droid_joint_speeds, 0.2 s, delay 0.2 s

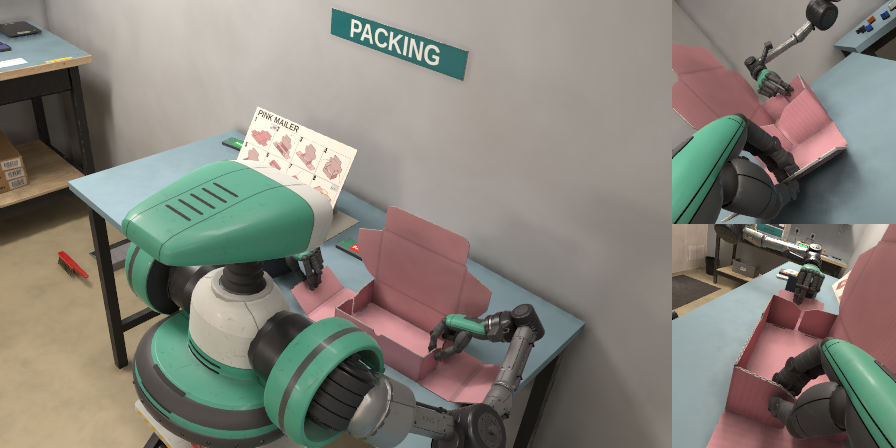R joints 54 31 -40 67 104 -96 -60, 481 -128 904, -38 24 -89, 2 97 26, 0, tips 19 43 123, 26 55 125, 7 54 125, -10 43 55, -22 41 51. L joints 19 50 -11 85 119 -82 -84, 447 255 890, 6 -52 -85, -9 85 -52, 0, tips 15 -38 124, 23 -52 125, 7 -53 125, -10 -40 63, -21 -40 57. Torso joints 266. Base. Camera -465 -665 1911, 62 57 -54, 71 -70 6

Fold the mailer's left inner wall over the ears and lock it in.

[0.00, 0.00, 0.00, -0.01, 0.00, 0.00, -0.01, 1.00, 0.000, 0.000, 0.000, 0.000, 0.000, 0.000, 0.000, 0.000, 0.000, 0.000, 0.000, 0.000, 0.000, 0.000, 0.000, 0.26, 0.23, -0.27, 0.50, -0.28, 0.26, 0.59, 1.00, 0.000, 0.000, 0.000, 0.000, 0.000, 0.000, 0.000, 0.000, 0.000, 0.000, 0.000, -0.008, -0.001, 0.001, -0.005, 0.000, 0.000, 0.000, 0.00]
